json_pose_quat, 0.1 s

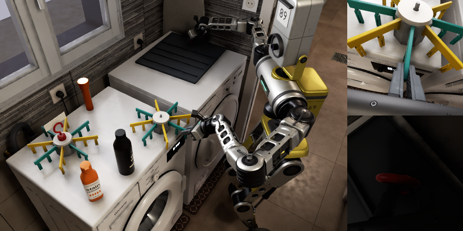R 331 -754 975, 28 -51 -82, -87 -48 0, 31. L 437 49 973, 62 -44 -65, -58 -81 0, 7. Base. Camera 544 935 1915, -4 -72 -69, -100 6 0
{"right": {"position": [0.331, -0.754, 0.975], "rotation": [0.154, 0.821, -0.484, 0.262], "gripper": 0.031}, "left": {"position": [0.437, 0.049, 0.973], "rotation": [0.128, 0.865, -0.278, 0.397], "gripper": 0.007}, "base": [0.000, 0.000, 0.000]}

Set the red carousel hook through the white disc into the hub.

{"right": {"position": [0.302, -0.726, 0.975], "rotation": [0.140, 0.841, -0.450, 0.266], "gripper": 0.021}, "left": {"rotation": [0.128, 0.866, -0.278, 0.396], "gripper": 0.006}}
